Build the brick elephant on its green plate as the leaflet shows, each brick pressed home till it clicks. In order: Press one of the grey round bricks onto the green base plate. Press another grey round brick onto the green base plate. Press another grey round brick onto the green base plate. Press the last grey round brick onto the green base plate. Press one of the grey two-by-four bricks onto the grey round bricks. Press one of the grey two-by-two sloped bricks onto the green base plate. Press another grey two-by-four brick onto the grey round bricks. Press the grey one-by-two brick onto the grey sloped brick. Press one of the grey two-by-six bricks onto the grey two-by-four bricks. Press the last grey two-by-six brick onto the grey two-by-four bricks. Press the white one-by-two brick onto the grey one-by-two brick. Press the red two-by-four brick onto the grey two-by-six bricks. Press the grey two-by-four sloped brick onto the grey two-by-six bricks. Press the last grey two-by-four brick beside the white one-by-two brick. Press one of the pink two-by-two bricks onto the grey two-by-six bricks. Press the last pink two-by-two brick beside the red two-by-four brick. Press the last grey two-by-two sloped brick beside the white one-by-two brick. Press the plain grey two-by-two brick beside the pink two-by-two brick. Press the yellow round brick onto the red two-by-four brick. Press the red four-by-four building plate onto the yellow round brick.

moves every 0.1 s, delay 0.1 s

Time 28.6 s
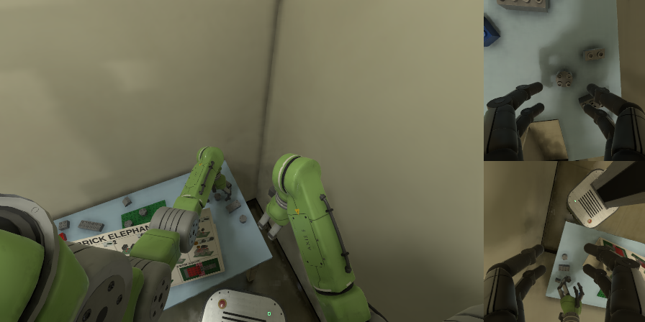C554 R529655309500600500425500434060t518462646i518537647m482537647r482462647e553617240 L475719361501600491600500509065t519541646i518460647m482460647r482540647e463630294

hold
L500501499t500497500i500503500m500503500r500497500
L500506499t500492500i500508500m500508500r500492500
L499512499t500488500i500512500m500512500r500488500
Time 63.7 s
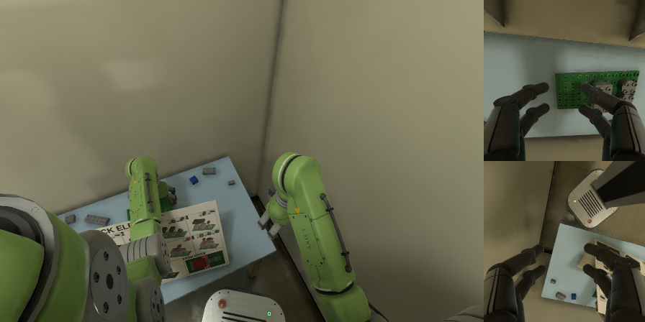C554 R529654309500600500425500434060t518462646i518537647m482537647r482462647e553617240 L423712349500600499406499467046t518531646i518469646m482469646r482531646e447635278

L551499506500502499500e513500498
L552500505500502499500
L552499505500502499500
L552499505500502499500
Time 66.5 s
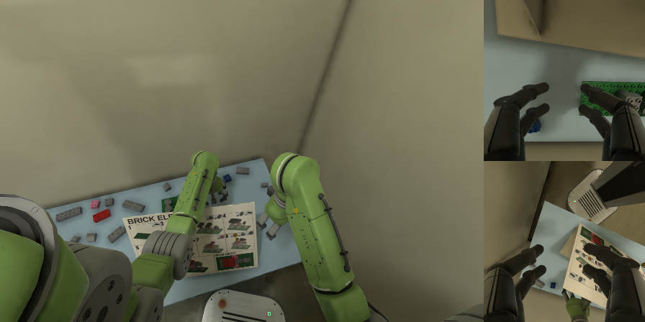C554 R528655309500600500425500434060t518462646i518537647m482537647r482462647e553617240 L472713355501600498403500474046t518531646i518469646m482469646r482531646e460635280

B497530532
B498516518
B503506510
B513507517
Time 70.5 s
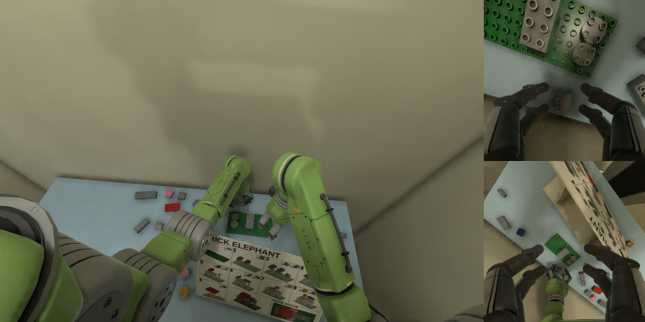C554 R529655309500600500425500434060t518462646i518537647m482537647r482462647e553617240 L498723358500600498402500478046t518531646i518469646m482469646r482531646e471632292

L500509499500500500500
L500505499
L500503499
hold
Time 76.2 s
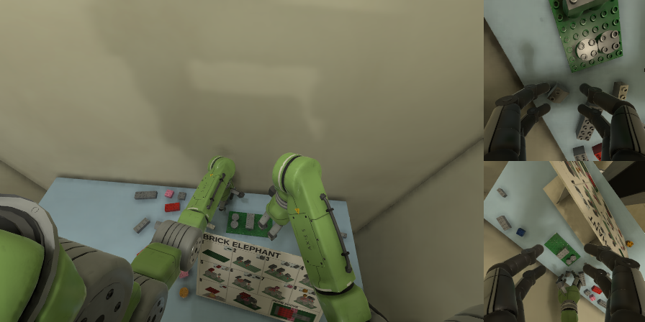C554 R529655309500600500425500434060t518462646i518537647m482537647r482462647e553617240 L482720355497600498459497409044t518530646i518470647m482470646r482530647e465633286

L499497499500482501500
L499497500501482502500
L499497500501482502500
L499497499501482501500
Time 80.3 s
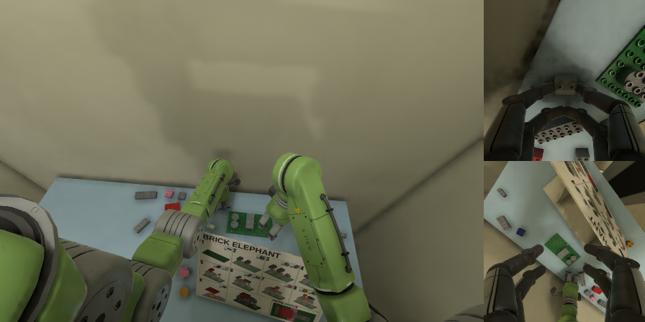C554 R529655309500600500425500434060t518462646i518537647m482537647r482462647e553617240 L477727357491600496544500410025t518521645i518480645m482495640r482505640e466630292

Lt500476490i500534483m500518491r500483491
Lt500477491i500533485m500516492r500484492
Lt500478491i500531486m500515492r500485492
R501500499 Lt500476491i500534484m500517491r500483491
R506499500 L500492499t500475489i500537481m500519489r500480488
R512499501 L500485499500501500500t500474488m500520488
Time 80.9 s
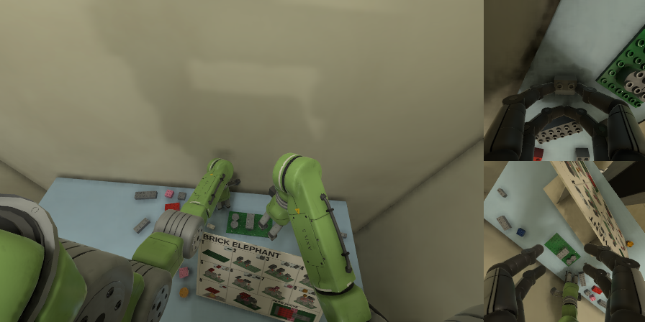C554 R530655309500600500425500434060t518462646i518537647m482537647r482462647e553617240 L477727357491600496544500410025t518521646i518480646m482495641r482505641e466630292

R517499502500502500500 L501481498500504499500
R519500502500504500500 L502480498499508499500r500480488
R519500502500507500500 L502483499499512499500
R519500503500511500500 L503488499499515499500
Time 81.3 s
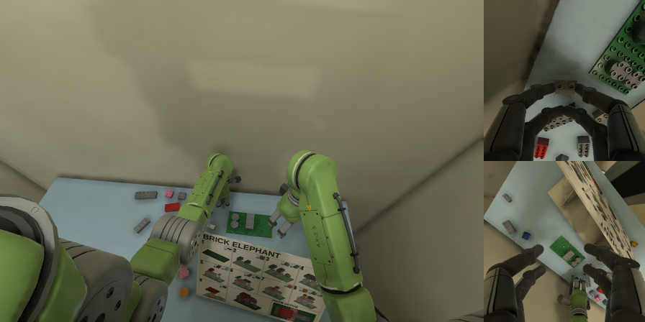C554 R537655310500600500422499437060t518462646i518537647m482537647r482462647e553617240 L478719357492600497535500407025t518521646i518480646m482495641r482505641e465630289

R520500503500514499500 L503490498499517499500
R520500503501514499500 L504489497498518499500
R517500502501512499500 L505489497498518499500
R514500501500509500500 L505490497499518498500
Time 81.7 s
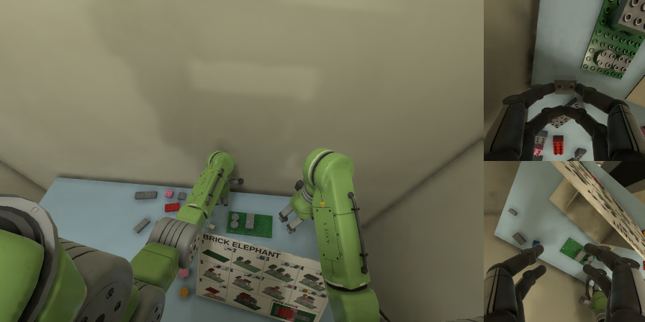C554 R546655312500600500411500454060t518462646i518537647m482537647r482462647e554617239 L479714356493600497510497401025t518521646i518480646m482495641r482505641e465629286

R513502501 L506491495499518498500
R512503501500501499500 L508492495499518499500
R507502500 L509494495499518499500
R502500500 L510496495499518498500
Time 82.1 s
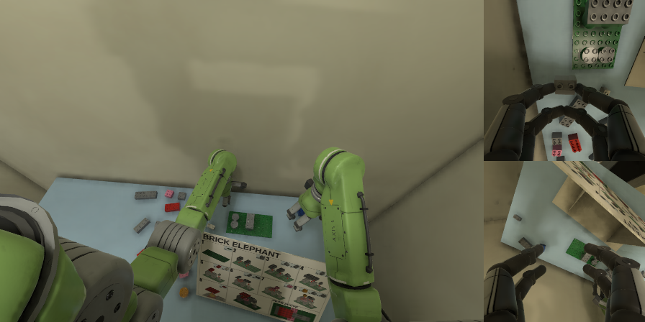C554 R551656313500600500409500459060t518462646i518537647m482537647r482462647e554618240 L482711354494600497482496402025t518521646i518480646m482495641r482505641e465629284

L510496495499518498500
L509497494499518499500
L510498494499518499500
L510498494499518498500
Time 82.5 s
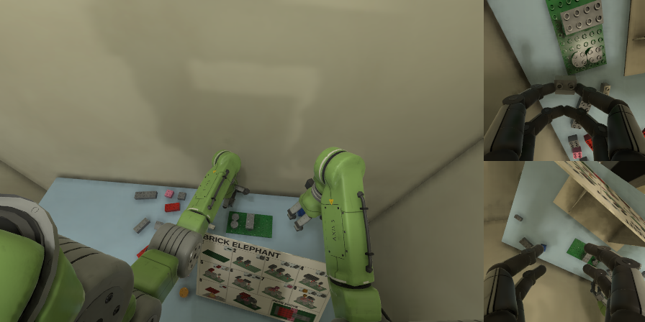C554 R551656313500600500409500459060t518462646i518537647m482537647r482462647e554618240 L487709352495600497456496410025t518521646i518480646m482495641r482505641e466629283

L510498494499518498500
L510498494499518499500
L510498494500519499500
L510498494500518498500
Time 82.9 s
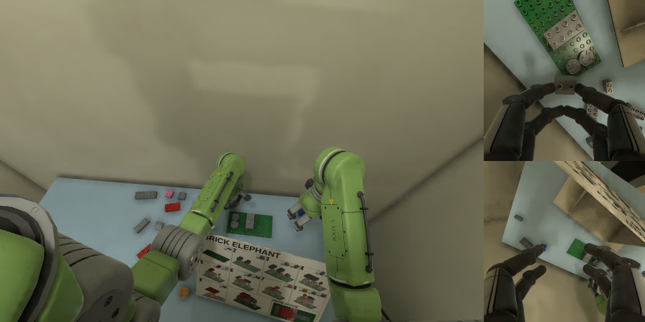C554 R551656313500600500409500459060t518462646i518537647m482537647r482462647e554618240 L492709350497600497432496426025t518521646i518480646m482495641r482505641e467630282

L510499494500518498500
L510499494500518499500
L510499494500518499500
L510499494499518499500
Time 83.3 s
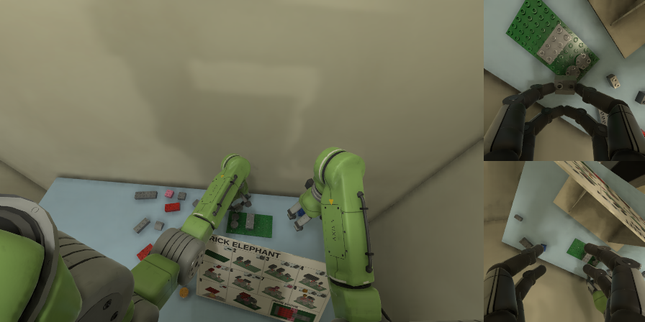C554 R551656313500600500409500459060t518462646i518537647m482537647r482462647e554618240 L496708348498600498415497448025t518521646i518480646m482495641r482505641e467630280

L510499494499518499500
L510499495500519498500
L510499494500519498500
L510499494500518499500
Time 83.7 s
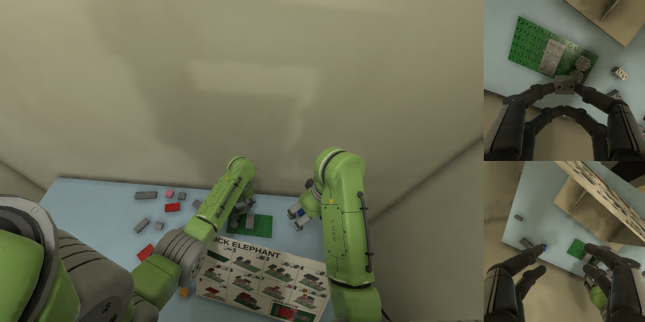C554 R551656313500600500409500459060t518462646i518537647m482537647r482462647e554618240 L501708346499600498403499474025t518521646i518480646m482495641r482505641e468631279

L510500494500518499500
L510500494500518498500
L510500494501518498500
L510499495501518499500
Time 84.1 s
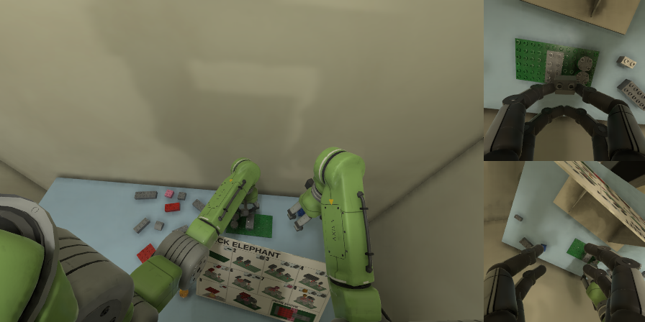C554 R551656313500600500409500459060t518462646i518537647m482537647r482462647e554618240 L505708344501600498400501502025t518521646i518480646m482495641r482505641e469631278

L510499495500518499500
L511499494500518499500
L510500494501518499500
L510500494501519498500
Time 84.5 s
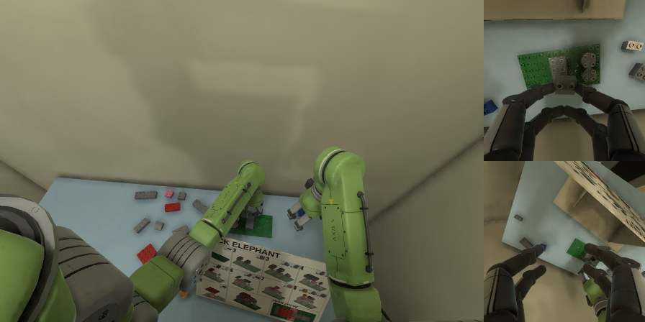C554 R551656313500600500409500459060t518462646i518537647m482537647r482462647e554618240 L510708342501600499404502530025t518521646i518480646m482495641r482505641e470632277

L510500494500518498500
L510500494500518499500
L510500495501519499500
L510500495501518499500
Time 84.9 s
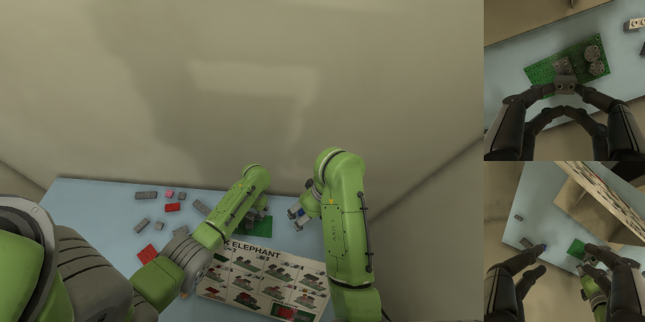C554 R551656313500600500409500459060t518462646i518537647m482537647r482462647e554618241 L515709339503600498417503555025t518521646i518480646m482495641r482505641e471633277

L510500494501518499500
L510501494501518498500
L510501494501518498500
L510500494501518499500
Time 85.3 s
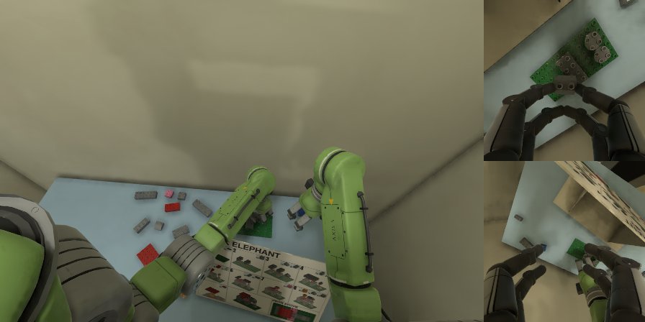C554 R551656313500600500409500459060t518462646i518537647m482537647r482462647e553618241 L519709337505600499435504576025t518521646i518480646m482495641r482505641e472633276

L510501494501518499500
L509501495501517499500
L505500497501511499500
hold
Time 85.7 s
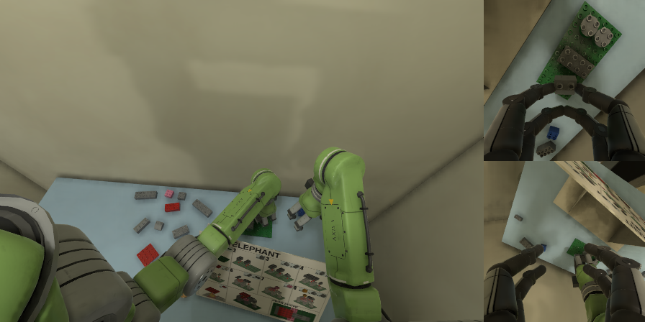C554 R551656313500600500409500459060t518462646i518537647m482537647r482462647e553618241 L524709335505600499457503590025t518521646i518480646m482495641r482505641e473634276

hold
L500499499
hold
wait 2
R498500499
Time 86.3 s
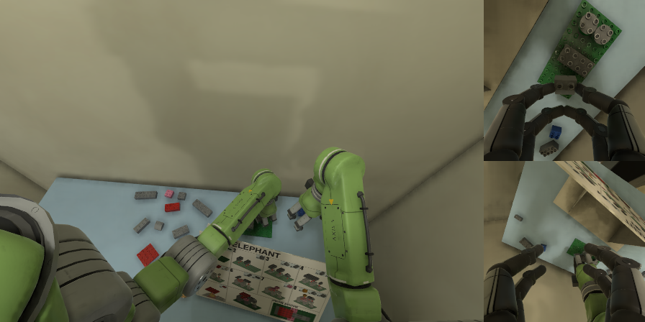C554 R551656313500600500409500459060t518462646i518537647m482537647r482462647e554618241 L524709335506600499458503591025t518521646i518480646m482495641r482505641e473634276

hold
R499499499
hold
hold
L504501497501508500500
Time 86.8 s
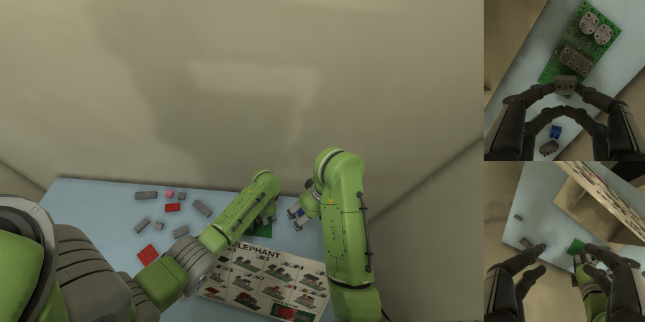C554 R551656313500600500409500459060t518462646i518537647m482537647r482462647e554618241 L524709335506600499458503591025t518521646i518480646m482495641r482505641e473634276

L508502495501516499500
L509504495501518499500
L508505495501518499500
L507506495502518499500
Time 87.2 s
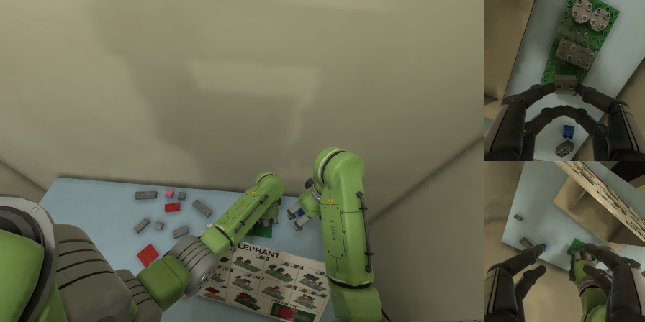C554 R551656313500600500409500459060t518462646i518537647m482537647r482462647e554618241 L527711334506600499479502598025t518521646i518480646m482495641r482505641e474634276

L506508496502518499500
L504509497501516499500
L503509497501513499500
L502511498501508499500
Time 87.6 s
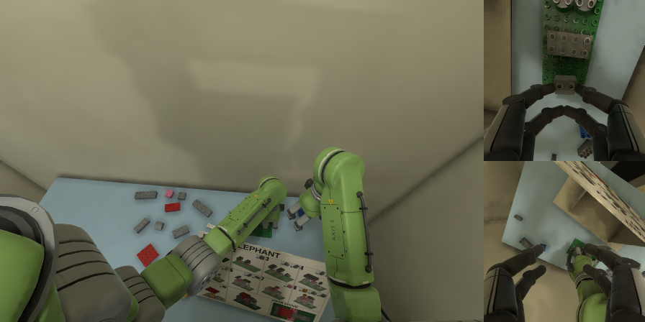C554 R551656313500600500409500459060t518462646i518537647m482537647r482462647e553618241 L530715333507600499504500600025t518521646i518480646m482495641r482505641e476635276

L501512498
L500508499501501500500
hold
hold
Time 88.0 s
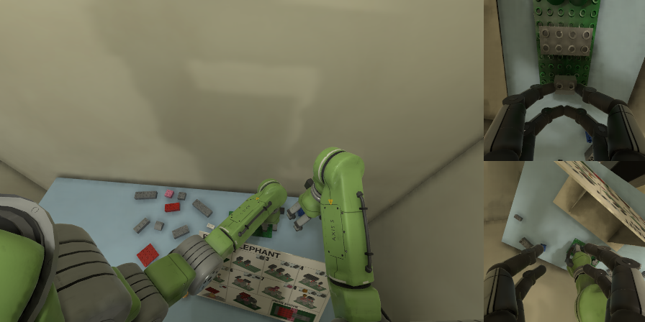C554 R551656313500600500409500459060t518462646i518537647m482537647r482462647e553618240 L531719332508600500510499600025t518521646i518480646m482495641r482505641e476636277

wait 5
L499500499
L499502498499500499500
L499507498
L500510498
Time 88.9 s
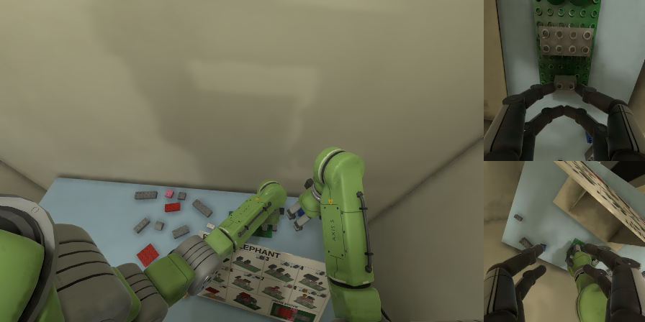C554 R551656313500600500409500459060t518462646i518537647m482537647r482462647e553618241 L530719332508600500510500600025t518521646i518480646m482495641r482505641e476636277

L500510499
L500508500
L499505499
L499503499
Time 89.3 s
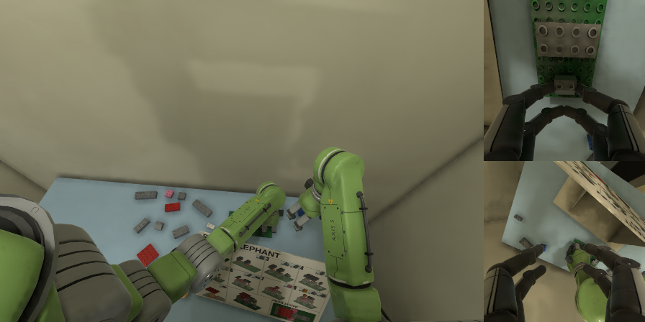C554 R551656313500600500409500459060t518462646i518537647m482537647r482462647e553618240 L531724332508600499510500600025t518521646i518480646m482495641r482505641e477636278

hold
hold
hold
L499503499
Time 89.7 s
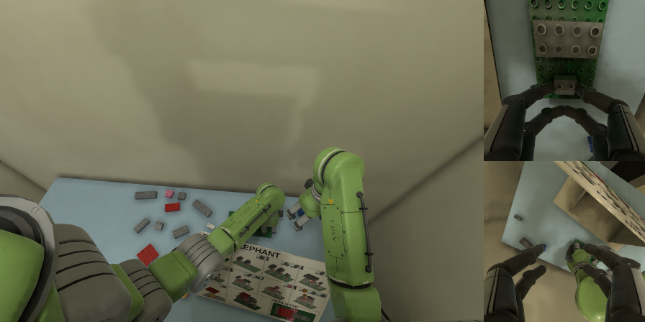C554 R551656313500600500409500459060t518462646i518537647m482537647r482462647e553618241 L530725332508600499510500600025t518521646i518480646m482495641r482505641e477636278

L499506498
L498510497
L497514496
L496512496
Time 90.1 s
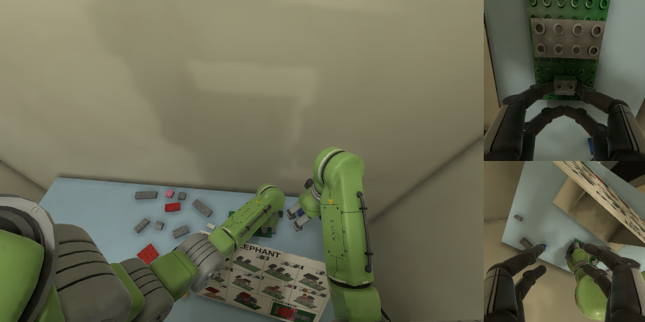C554 R551656314500600500409500459060t518462646i518537647m482537647r482462647e554618241 L531726333508600500510499600025t518520645i518480645m482495641r482505641e478637279

L496511496
L497507497
L498504497
L499502498
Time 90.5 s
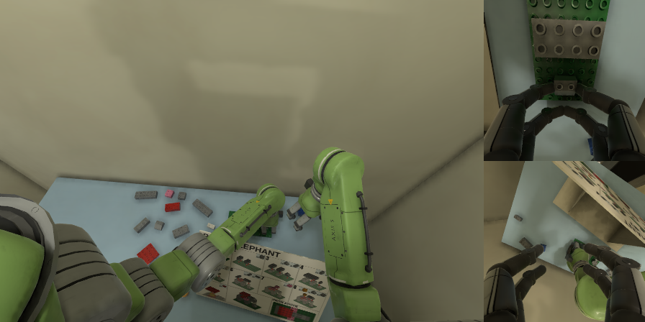C554 R551656314500600500409500459060t518462646i518537647m482537647r482462647e554618241 L531726333508600500510499600025t518521645i518480645m482495641r482505641e478636279

L499500499
hold
L499500498
hold
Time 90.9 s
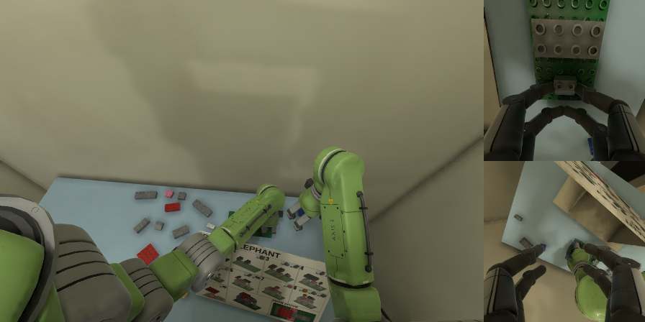C554 R551656313500600500409500459060t518462646i518537647m482537647r482462647e554618241 L531726332508600499510500600025t518521645i518480646m482495641r482505641e477636278

hold
R504501504t500497500i500503500m500503500r500497500 Lt500480492i500529487m500516491r500484491
R510503509t500492500i500509500m500509500r500492500 Lt500493498i500511497m500506498r500494498
R516509514t500490500i500511500m500511500r500490500 Lt500501500i500500501m500499500r500501500
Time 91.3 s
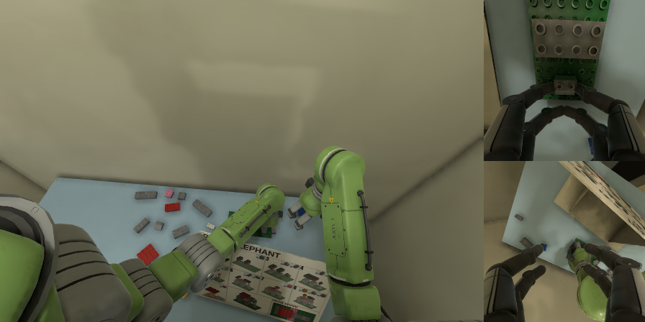C554 R552656315500600500409500459063t518460646i518539647m482539647r482461647e554618241 L530726332508600499510500600026t518521646i518480646m482495641r482505641e477637278

R521518519501498500500 L499499500t500501500i500499500m500499500r500501500
R525527522501492500500 L499498500t500501500i500498500m500499500r500501500
R526534524501486500500 L500495500t500501500m500498500r500502500
R526538524501484500500e506510520 L500490500t500505500i500495500m500492501r500508501
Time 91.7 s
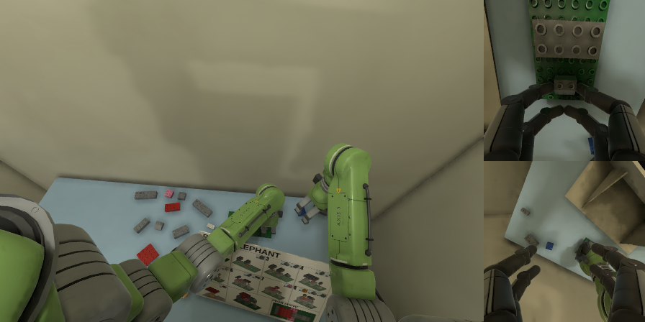C554 R562666324500600499413499452081t518452646i518548647m482548647r482452647e554622249 L530725332508600499510500600031t518524646i518477646m482492642r482507642e477637278

R526538523501484499500e507509519 L498485499t500506500i500495500m500485503r500515503
R525539522502484499500 L493478498500498500500t500504500i500496500m500485503r500515503
R525540522502484500500 L489473498500495500500t500500501m500488503r500512503
R524541521502484500500 L484471499499490501500m500493502r500507502
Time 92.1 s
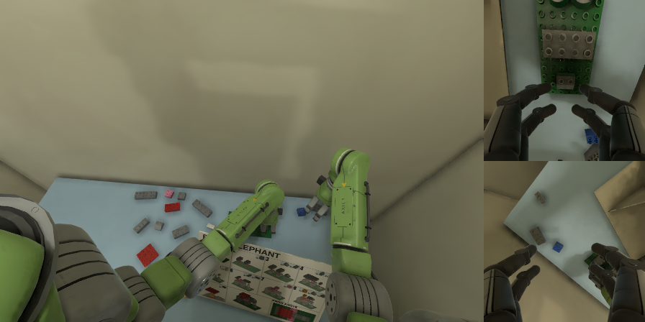C554 R573683334499600499427499432081t518451646i518549647m482549647r482452647e557627258 L528717331509600500507499600041t518529646i518473646m482478645r482522645e474636275

R522543520502484499500 L478473499498485501500r500504501
R519545518502484499500 L472476499498482501500t500499500m500498501
R516545515502484499500 L467480498498482502500
R511542509502487499500 L464484498498482502500
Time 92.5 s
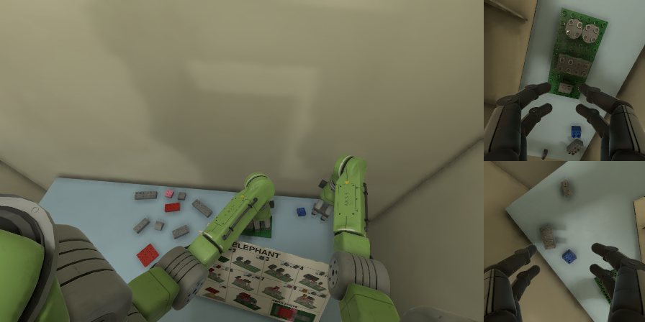C554 R583703343499600499445499416081t518451646i518549647m482549647r482452647e562630268 L518706331508600500485501599040t518528647i518472646m482473647r482527646e468635270

R506536505502491499500 L463488498498482502500
R502526502502495499500 L462492497498482502500
R500517500 L460495498499481502500
R499509499501499500500 L461497498499482501500
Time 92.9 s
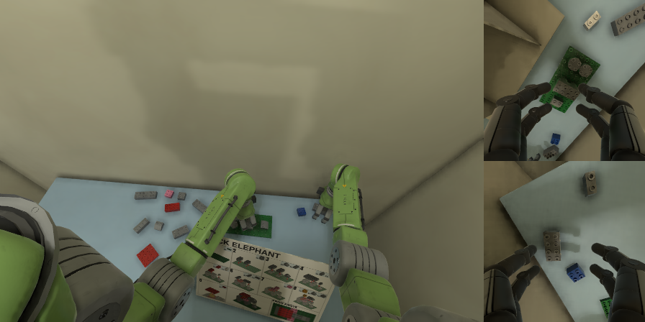C554 R585717345500600500455500410081t518451646i518549647m482549647r482452647e564631274 L502702330506600500459503591040t518528647i518472646m482473647r482527646e462634263

L461498497499482501500r500501500
L461499497499482502500
L461500498499482502500
L462500498499482502500
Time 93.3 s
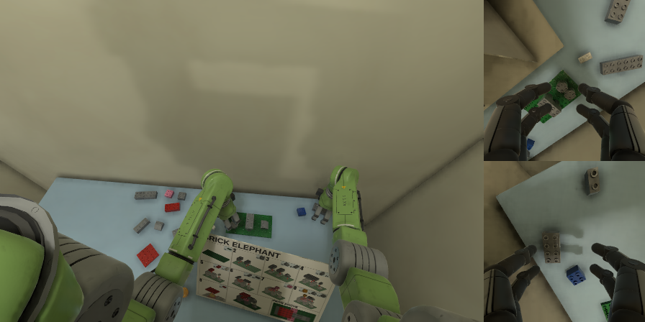C554 R585718346499600500456500410081t518451646i518549647m482549647r482452647e565632275 L485701329505600500435503576040t518528647i518472646m482473647r482528646e457634257

L461500498499482502500
L461499498500482502500
L462499498500482502500
L462500497500482502500
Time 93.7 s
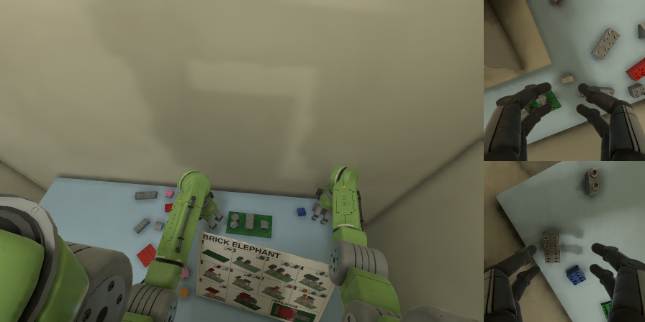C554 R585718346499600500456500410081t518451646i518549647m482549647r482452647e565632275 L468701328503600500417503555040t518528647i518472646m482473647r482528646e456633253

L462500498500483502500
L462499498500483502500
L463499498500483502500
L467499498500485502500
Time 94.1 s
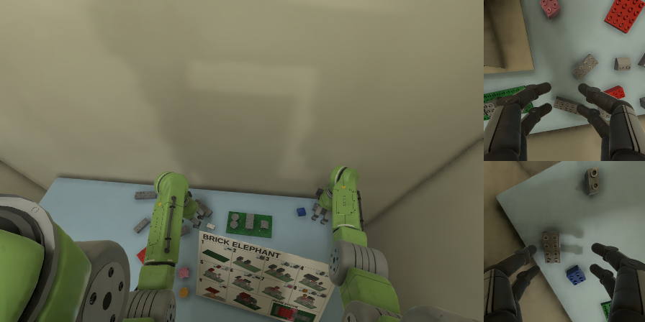C554 R585718346499600500456500410081t518451646i518549647m482549647r482452647e565632275 L451701328502600500405502531040t518528647i518472646m482473647r482528646e456633251

L471499498500488502500
L478500498500493501500
L484501499
L492500499
